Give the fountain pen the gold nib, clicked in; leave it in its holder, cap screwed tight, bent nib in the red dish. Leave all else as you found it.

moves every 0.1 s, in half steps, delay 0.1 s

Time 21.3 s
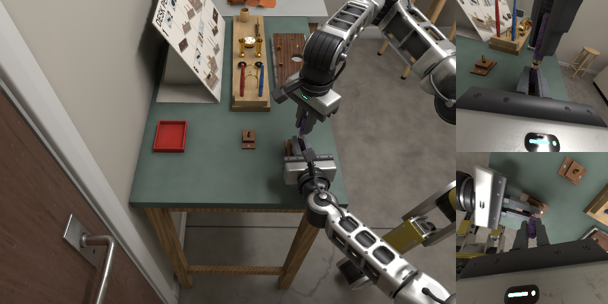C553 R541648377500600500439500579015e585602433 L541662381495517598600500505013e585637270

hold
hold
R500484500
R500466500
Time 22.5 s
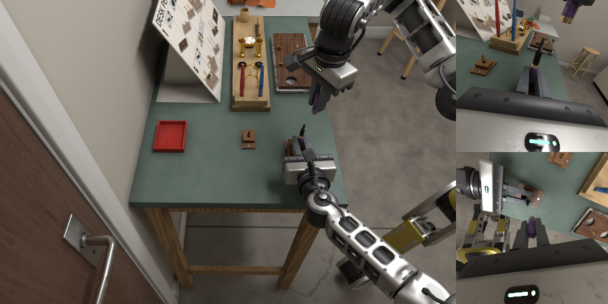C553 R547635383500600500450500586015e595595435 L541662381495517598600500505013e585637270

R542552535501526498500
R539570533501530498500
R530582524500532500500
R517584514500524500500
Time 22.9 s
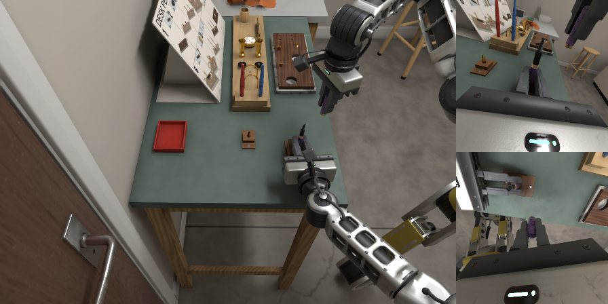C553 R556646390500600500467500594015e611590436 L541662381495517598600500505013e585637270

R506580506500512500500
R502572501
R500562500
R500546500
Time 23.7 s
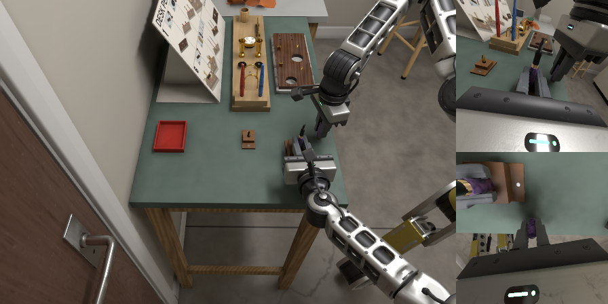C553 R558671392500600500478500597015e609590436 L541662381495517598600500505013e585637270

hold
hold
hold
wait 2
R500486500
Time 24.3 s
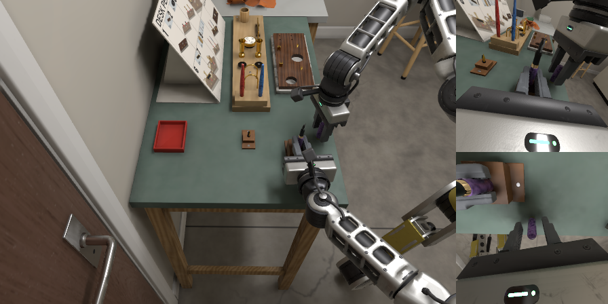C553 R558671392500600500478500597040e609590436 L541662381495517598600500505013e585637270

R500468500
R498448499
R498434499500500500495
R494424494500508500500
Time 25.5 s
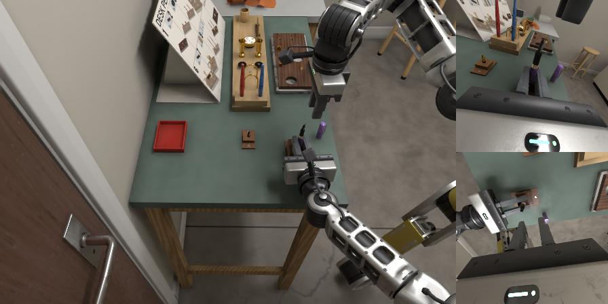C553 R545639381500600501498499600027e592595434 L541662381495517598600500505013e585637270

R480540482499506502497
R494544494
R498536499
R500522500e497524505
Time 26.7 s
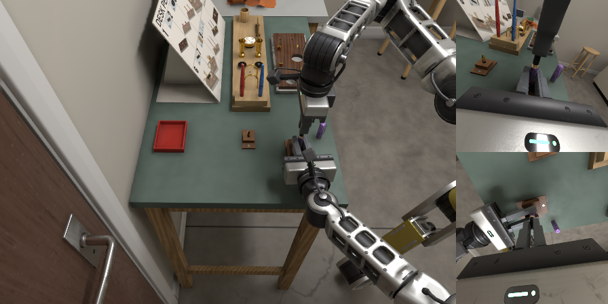C553 R541649377500600500503500600008e586600433 L541662381495517598600500505013e585637270

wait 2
R500492500
R500482500
R500470500
R500464500
R500466500
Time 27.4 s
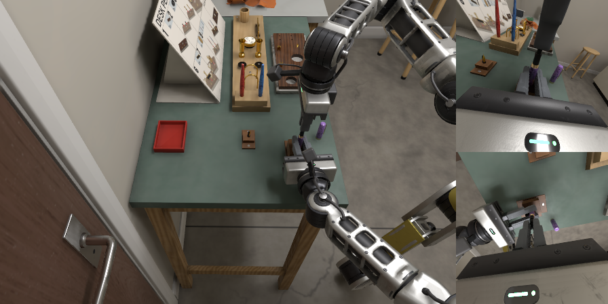C553 R541646377500600500503500600008e586598433 L541662381495517598600500505013e585637270

R500468500
R500480500
hold
R500500500
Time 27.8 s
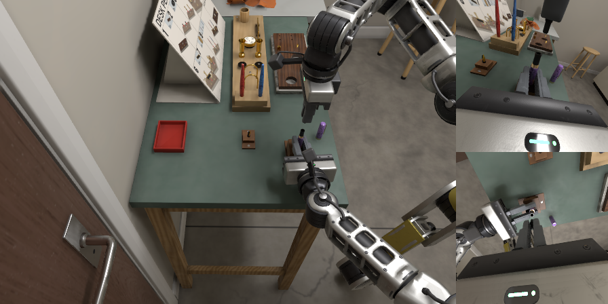C553 R541639377500600500503500600008e587594432 L541662381495517598600500505013e585637270

hold
R496498500
R475494504500506504500
R450492511501512507500
R425498515499516511500
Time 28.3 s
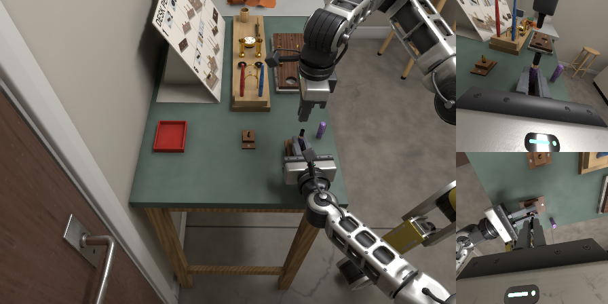C553 R537638378498600500506500600008e587592432 L541662381495517598600500505013e585637270

R405506518497520514500
R397512521496522516500
R394514521497520517500
R394516521497520517500
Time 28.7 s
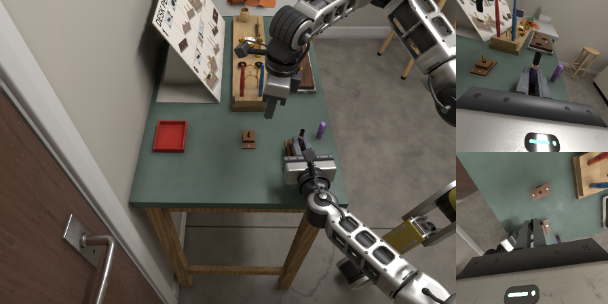C553 R517640382489599498521504598008e582586427 L541662381495517598600500505013e585637270

R397520521496522516500
R397522521493522517500
R397524521493522517500
R397526521493520517500
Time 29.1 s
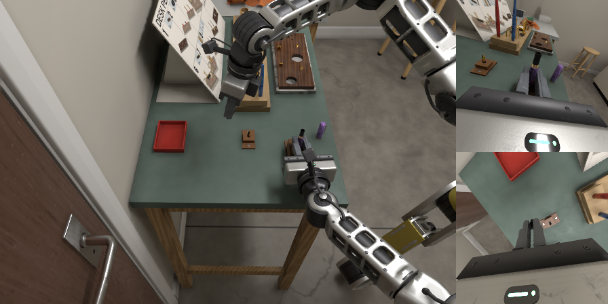C553 R494644386477597497535511593008e573583419 L541662381495517598600500505013e585637270

R397528521493520517500
R400532520493522517500
R402536519491522516500
R407542519492520514500
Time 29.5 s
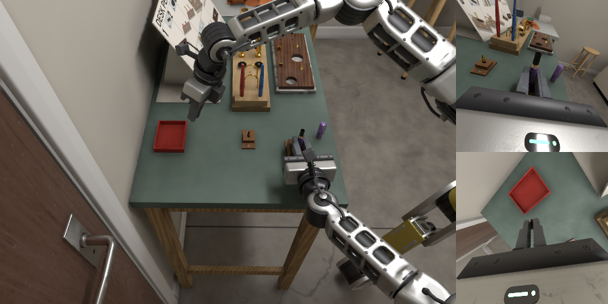C553 R472651390466594497548520586008e561586409 L541662381495517598600500505013e585637270

R414548519492518514500
R439548514492516510500
R466542508494512506500
R485522503e489510483
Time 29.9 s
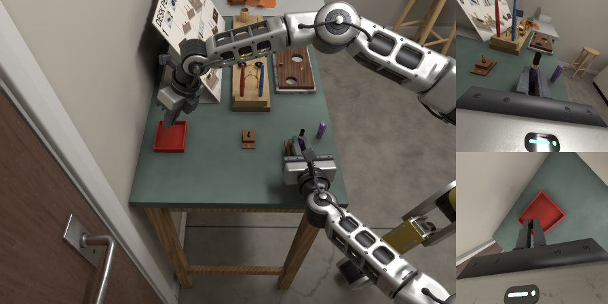C553 R457661393459591496556528577008e551597399 L541662381495517598600500505013e585637270

R495506502499502502500e497502494
hold
R502502501
hold
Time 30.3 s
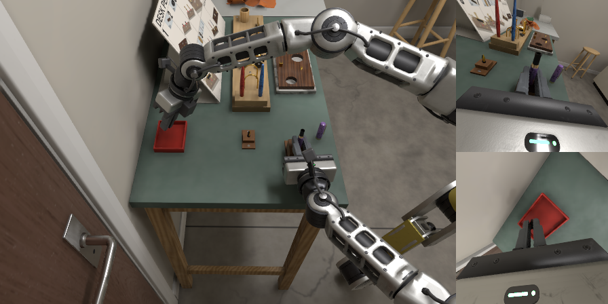C553 R455663393458591496557530576008e549599397 L541662381495517598600500505013e585637270

R500504500
R500520500e495496488
R503536499e491492479
R504536497e488492473
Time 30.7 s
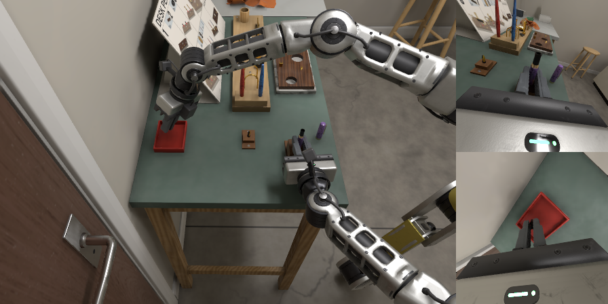C553 R456666393458591496557530576008e549598396 L541662381495517598600500505013e585637270

R500526500e491496475
R499512502e494498483
R502506501500500500513e497498494
Re498496495
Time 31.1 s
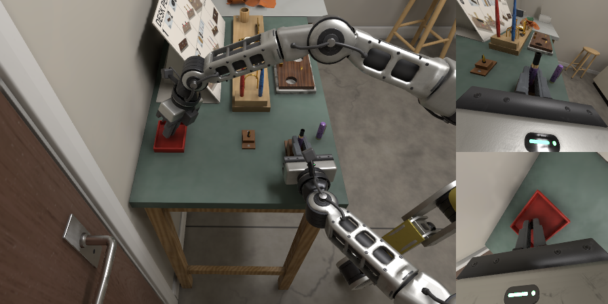C553 R456671393458591496557530576008e547597391 L541662381495517598600500505013e585637270

hold
hold
hold
hold
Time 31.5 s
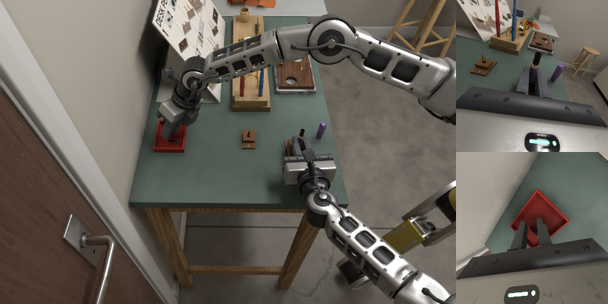C553 R456671393458591496557530576021e547597391 L541662381495517598600500505013e585637270

hold
R500480500
R503458499501498498500
R519446499505490496500
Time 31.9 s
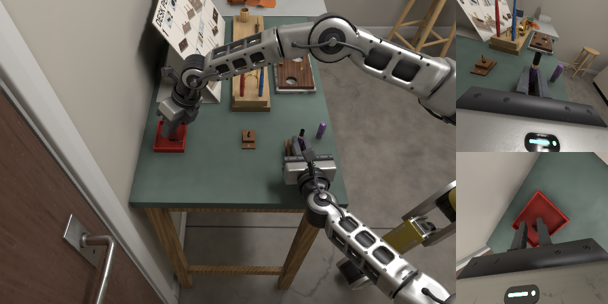C553 R456668393458591496557530576021e547596391 L541662381495517598600500505013e585637270

R542448498509480491500e529450525
R571454496511474483500e543446542
R592464494512470479500e550444546
R604476494511468476500e553454548
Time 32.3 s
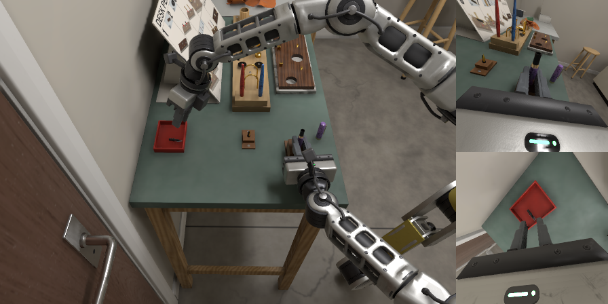C553 R467657392466594497546520586021e553586396 L541662381495517598600500505013e585637270

R609486494512468475503e552468547
R609496494510468474500
R609502494507468474500
R607514493506468473500
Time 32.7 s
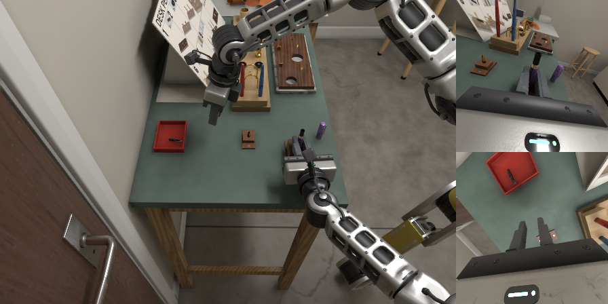C553 R491654391484599499526506596024e565577406 L541662381495517598600500505013e585637270

R600524494505468475500
R571534496503474483500
R540536497501482489500
R518524501
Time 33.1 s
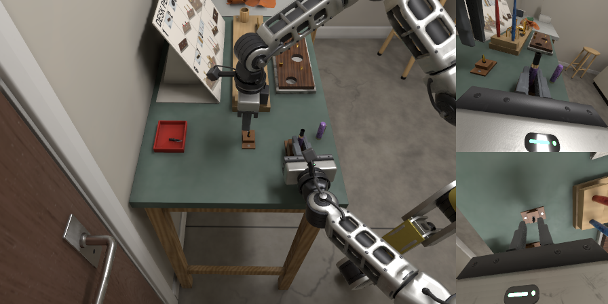C553 R509660391498600500506500600024e572576413 L541662381495517598600500505013e585637270

R504508500499498497500
R500500500
L500500500
R500504500
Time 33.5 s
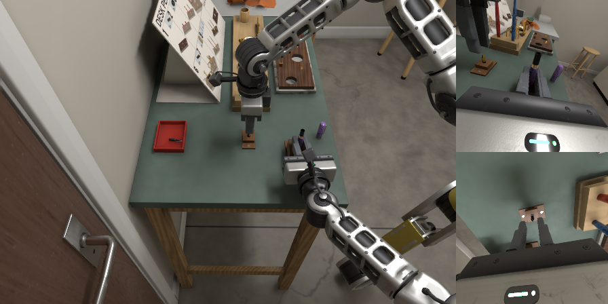C553 R510662391500600500503500600024e572577414 L541662381495517598600500505013e585637270

R500522500
R500538500
R500538500
R500528500e490506494
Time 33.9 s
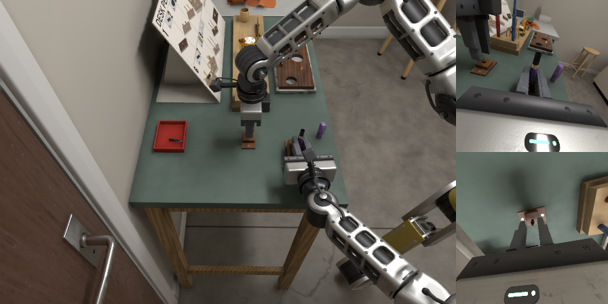C553 R510667391500600500503500600024e570579414 L541662381495517598600500505013e585637270

R500516500
R500506500
R500502500
R500500500500500500477
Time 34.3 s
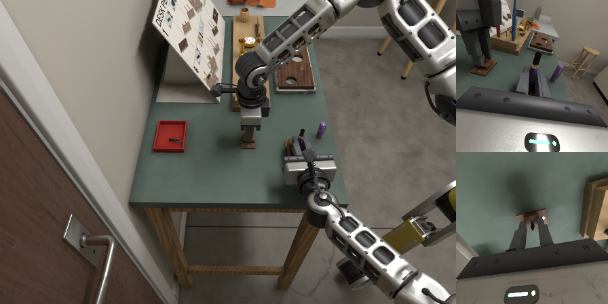C553 R510670391500600500503500600024e569580413 L541662381495517598600500505013e585637270

R500500500
hold
hold
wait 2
R500484500
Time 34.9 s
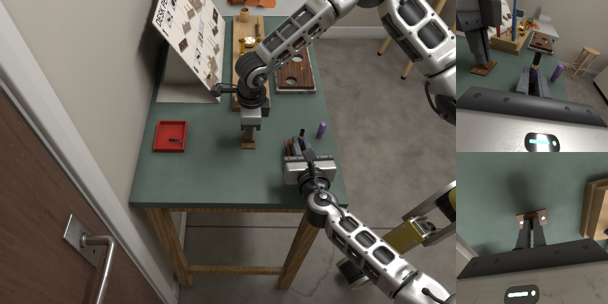C553 R510670391500600500503500600008e569580413 L541662381495517598600500505013e585637270

R501466498
R509442496
R519424490
R537420484
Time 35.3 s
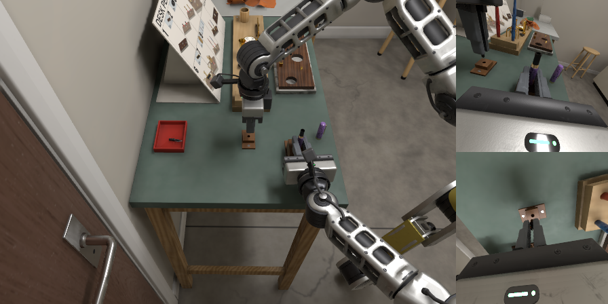C553 R511661390500600500503500600008e572577414 L541662381495517598600500505013e585637270

R551426478e551458503
R563436473e556462506
R570444468e557484520
R576456467e556492522
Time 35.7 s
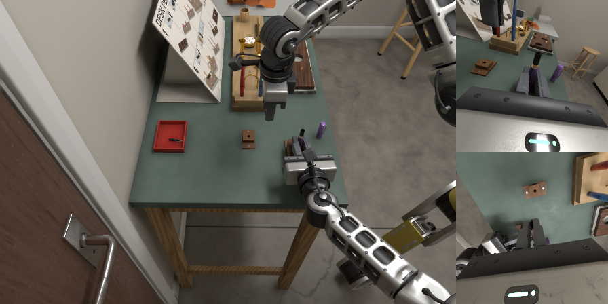C553 R523645385500600500503500600008e583568415 L541662381495517598600500505013e585637270

R576468467
R568490469
R552510476
R527518488
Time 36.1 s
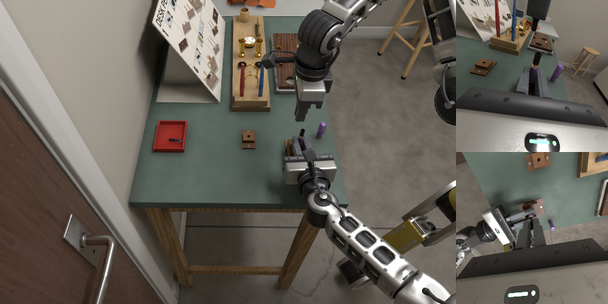C553 R539640378500600500503500600008e595566419 L541662381495517598600500505013e585637270

R509516496
R501510498
R498504499
hold
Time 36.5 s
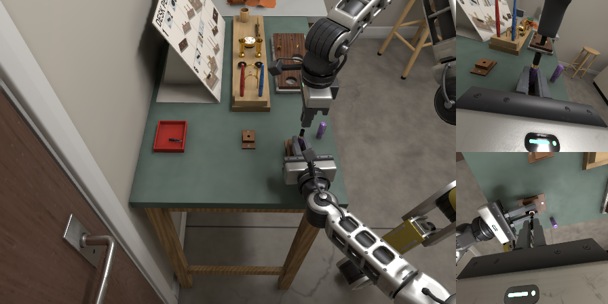C553 R541643377500600500503500600008e596566419 L541662381495517598600500505013e585637270

hold
R500510500
R500518500
R500520500
R500516500
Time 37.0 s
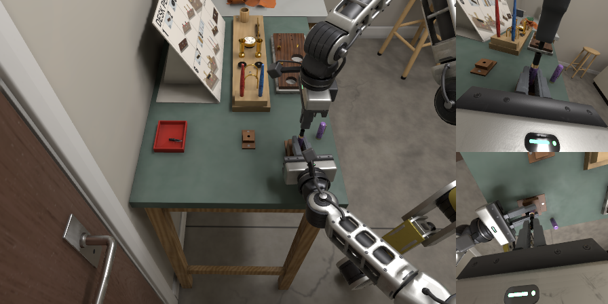C553 R541645377500600500503500600008e595567420 L541662381495517598600500505013e585637270

hold
R500502500
hold
hold
R500508500
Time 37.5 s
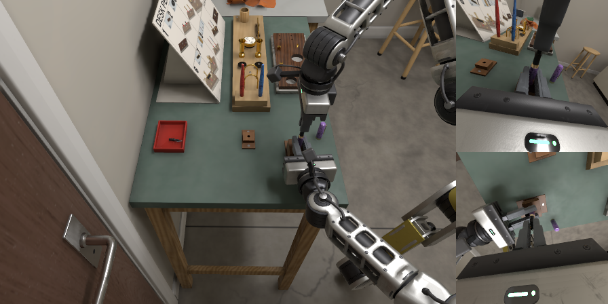C553 R541647377500600500503500600008e594568420 L541662381495517598600500505013e585637270

R500516500e494498494
R500520500
R500518500
R500518500
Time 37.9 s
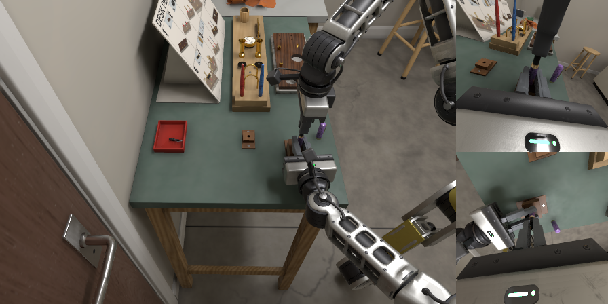C553 R541649377500600500503500600008e593567419 L541662381495517598600500505013e585637270

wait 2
R500512500
R500506500
R500500500
R500494500
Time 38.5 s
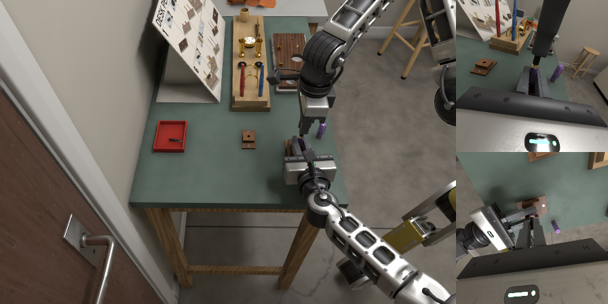C553 R541649377500600500503500600008e593567419 L541662381495517598600500505013e585637270

hold
hold
hold
R500500500500500500523
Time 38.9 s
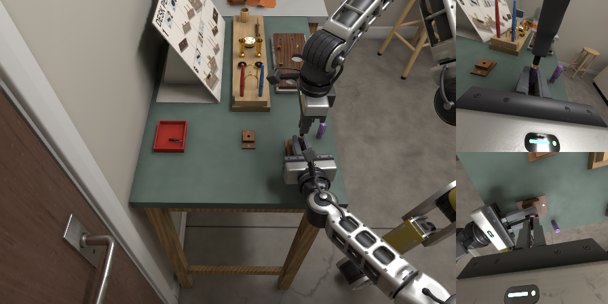C553 R541649377500600500503500600008e593568419 L541661381495517598600500505013e585637270

R500498500
R500474500
R501448503500498500500
R516450513500492500500
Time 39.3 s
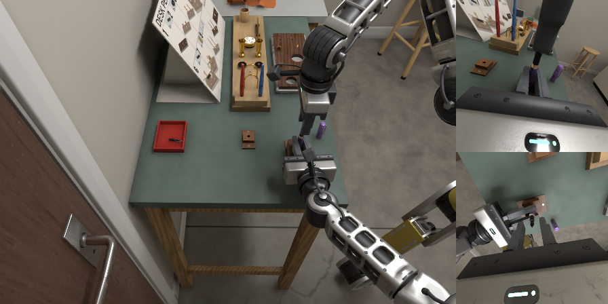C553 R541645377500600500503500600031e594567419 L541662381495517598600500505013e585637270

R536470527500486500505e552504518
R552502543500480500500
R561528550500478500503e569546545
R556554547500476500500e558548539
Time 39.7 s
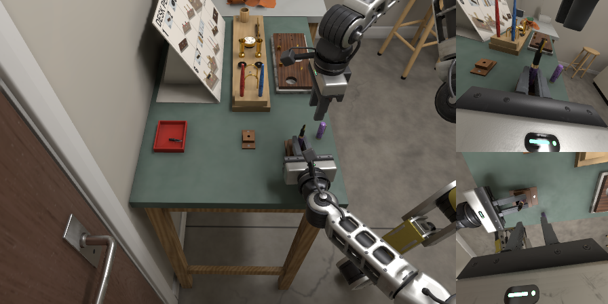C553 R549641385500600500491500600039e605569424 L541662381495517598600500505013e585637270

R548568538501476498500
R530562524501482498500
R513548510500486500500
R503526502
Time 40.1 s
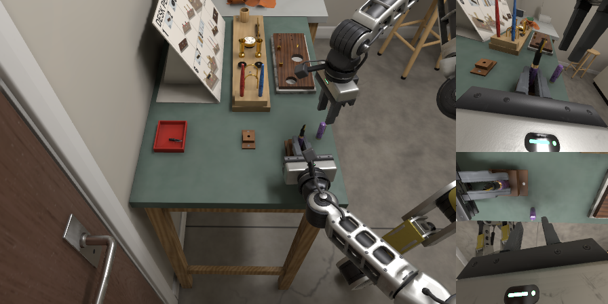C553 R558654392500600499476501597039e615576430 L541662381495517598600500505013e585637270

R502508501
hold
hold
R500518500
R500538500
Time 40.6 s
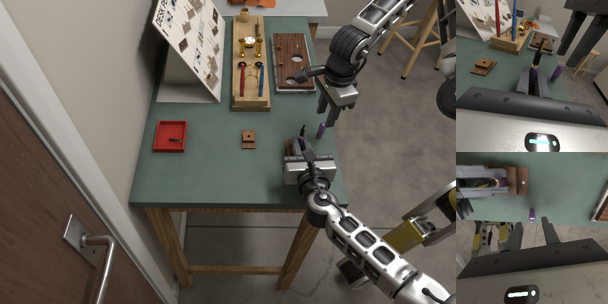C553 R558656392500600499474500597039e614577430 L541662381495517598600500505013e585637270

R498552499
R498556499
R500544500
R502526501
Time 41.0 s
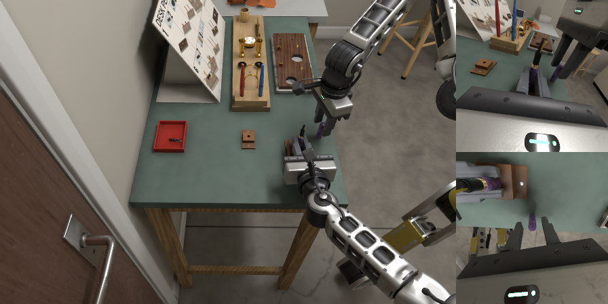C553 R558667392500600499474501597039e609579431 L541662381495517598600500505013e585637270

R500512500
R500506500
hold
R500500500
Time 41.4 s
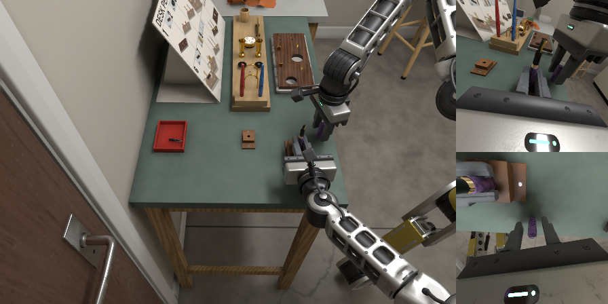C553 R558670392500600499474501597039e607580432 L541662381495517598600500505013e585637270

R500500500500500500462
hold
hold
hold
